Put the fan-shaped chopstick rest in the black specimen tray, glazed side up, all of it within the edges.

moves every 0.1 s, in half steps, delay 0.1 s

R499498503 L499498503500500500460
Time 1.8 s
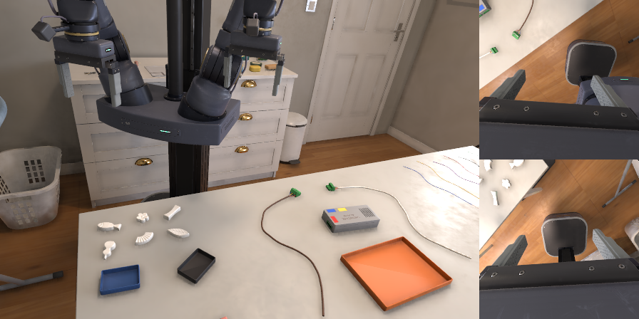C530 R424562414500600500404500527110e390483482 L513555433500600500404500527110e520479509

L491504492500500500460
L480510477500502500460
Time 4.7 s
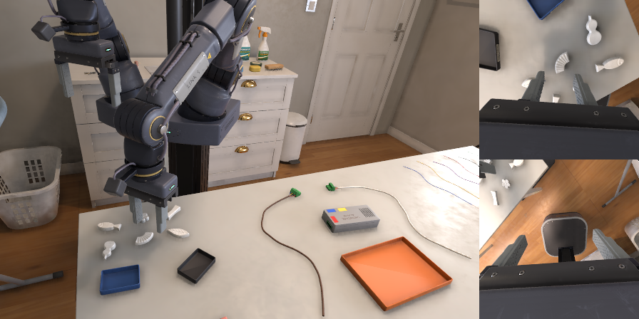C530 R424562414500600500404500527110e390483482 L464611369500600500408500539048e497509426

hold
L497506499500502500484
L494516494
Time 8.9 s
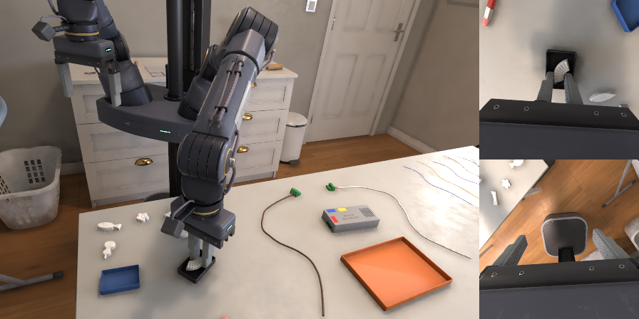C530 R424562414500600500404500527110e390483482 L492616352500600500414500552018e510522421

hold
hold
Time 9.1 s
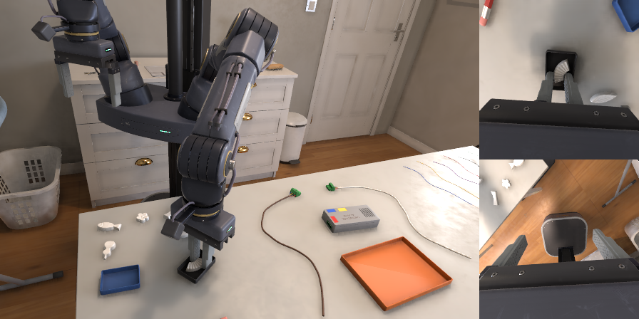C530 R424562414500600500404500527110e390483482 L492617352500600500414500552018e510522420

hold
L499498503500500500510
L499498503500500500503
hold
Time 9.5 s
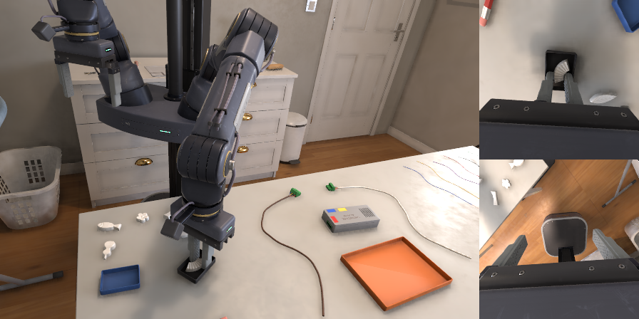C530 R424562414500600500404500527110e390483482 L492617352500600500414500552018e509522420

L499492503
L499484503
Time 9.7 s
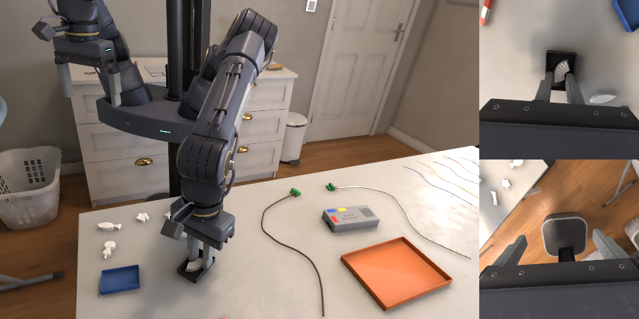C530 R424562414500600500404500527110e390483482 L492617352500600500414500552021e509522420

L499474503
L499472503
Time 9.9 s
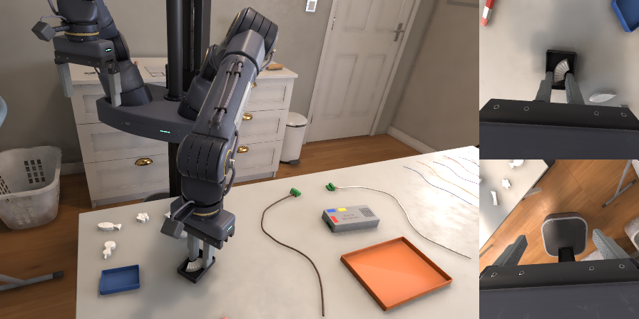C530 R424562414500600500404500527110e390483482 L492616352500600500414500552021e509521421

L499480503
L501490502
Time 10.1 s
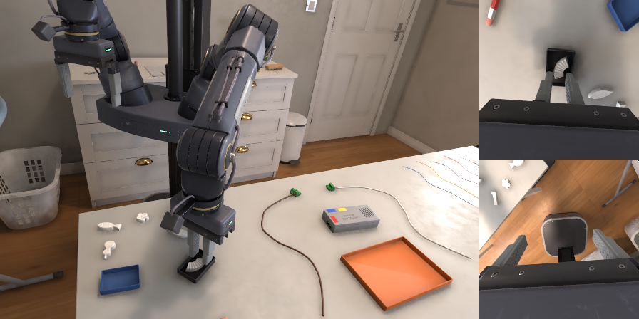C530 R424562414500600500404500527110e390483482 L492613352500600500414500552021e509520421

hold
hold
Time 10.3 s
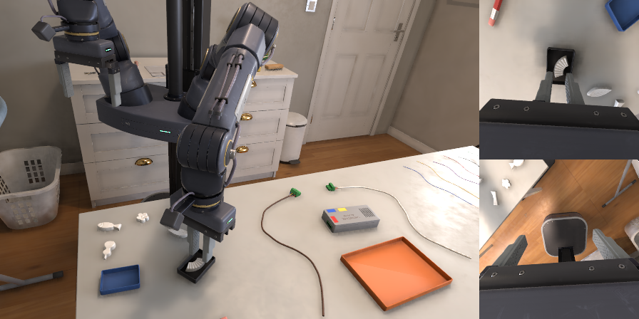C530 R424562414500600500404500527110e390483482 L492612352500600500414500552021e510520422

L498478507500500500540
L499456515500500500540
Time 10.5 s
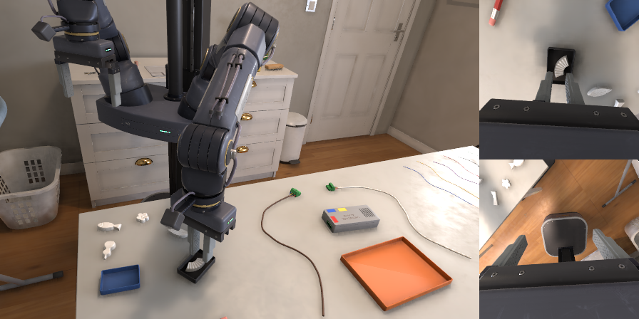C530 R424562414500600500404500527110e390483482 L492612352500600500414500552021e510520422

L498434526500500500540
L499430534500500500540
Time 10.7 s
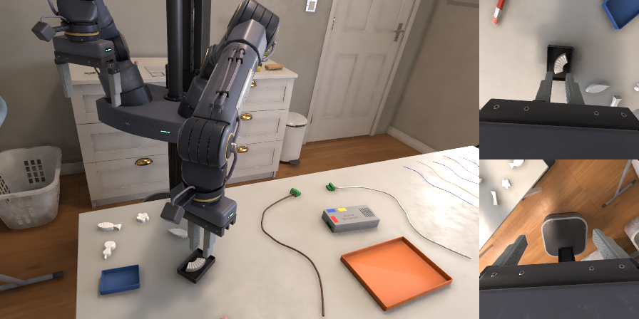C530 R424562414500600500404500527110e390483482 L492608353500600500414500552021e510517423

L498430539500500500540
L498442543500500500540
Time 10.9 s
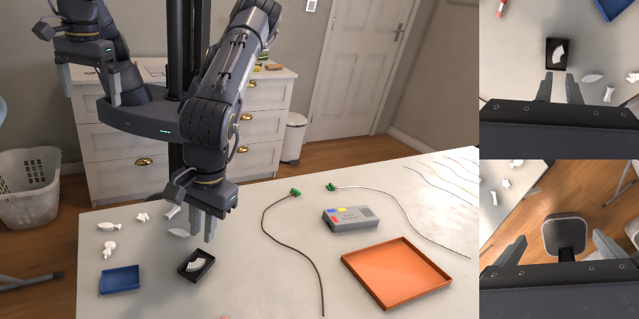C530 R424562414500600500404500527110e390483482 L492601357500600500414500552021e511511427

L499454540500500500540
L498468532502500499540
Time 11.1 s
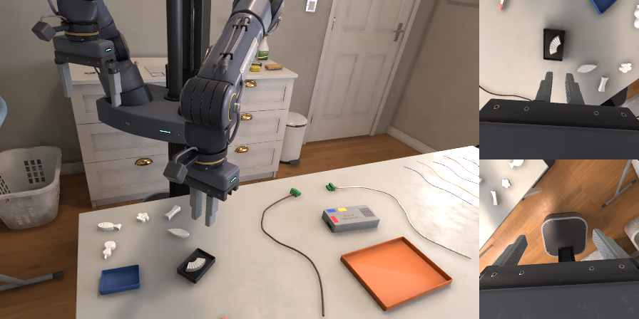C530 R424562414500600500404500527110e390483482 L492594362500600499414500552023e512504433

L500482519502500499540
L499492509500500500540
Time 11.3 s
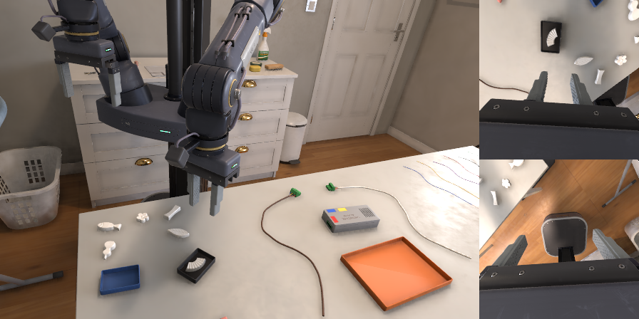C530 R424562414500600500404500527110e390483482 L492592364500600500414500552045e513503434

L499498503500500500540
L498498501500500500540
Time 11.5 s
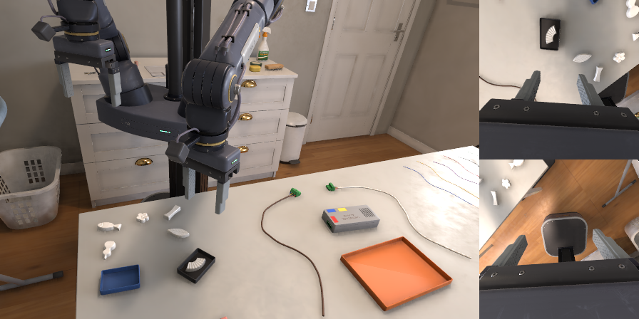C530 R424562414500600500404500527110e390483482 L492591365500600500414500552061e513502435

L501498502500500500537
hold
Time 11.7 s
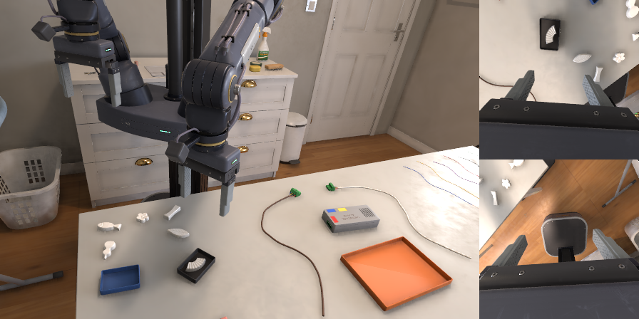C530 R424562414500600500404500527110e390483482 L492591365500600500414500552088e513502435

L499498503
hold
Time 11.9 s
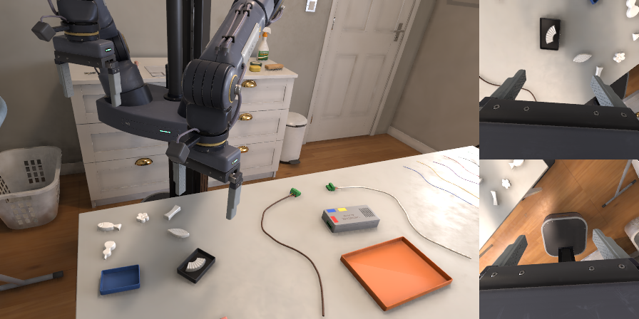C530 R424562414500600500404500527110e390483482 L492591365500600500414500552110e513502435

hold
hold
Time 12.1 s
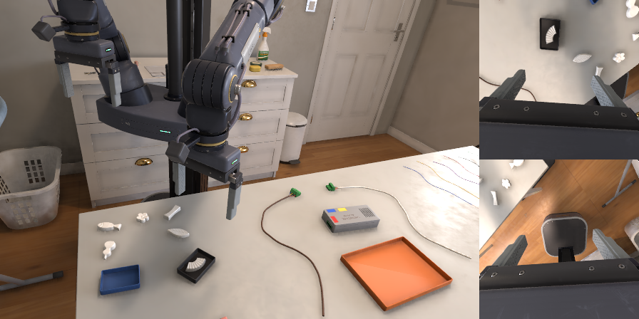C530 R424562414500600500404500527110e390483482 L492591365500600500414500552110e513502435

hold
hold
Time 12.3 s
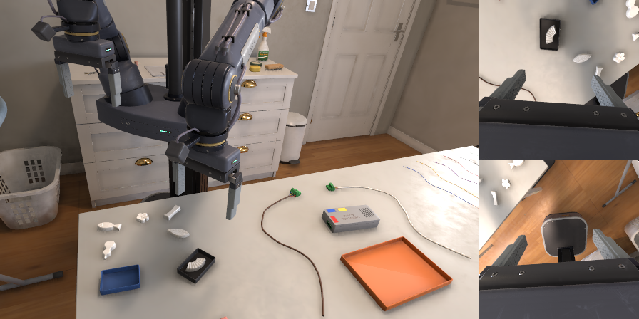C530 R424562414500600500404500527110e390483482 L492591365500600500414500552110e513502435

hold
hold
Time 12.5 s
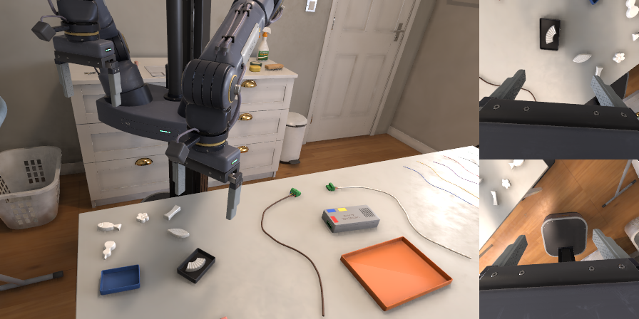C530 R424562414500600500404500527110e390483482 L492591365500600500414500552110e513502435

hold
hold
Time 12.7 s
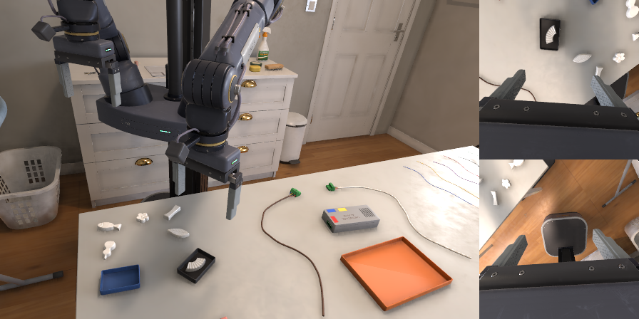C530 R424562414500600500404500527110e390483482 L492591365500600500414500552110e513502435

hold
hold
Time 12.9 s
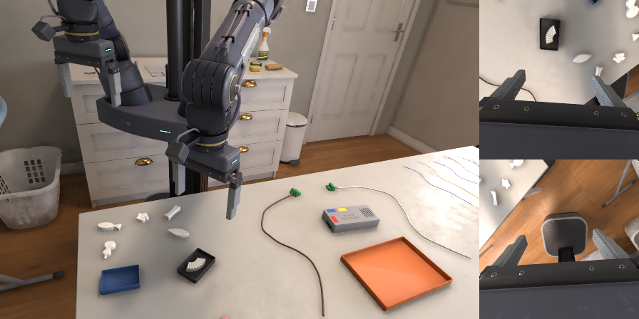C530 R424562414500600500404500527110e390483482 L492591365500600500414500552110e513502435

done
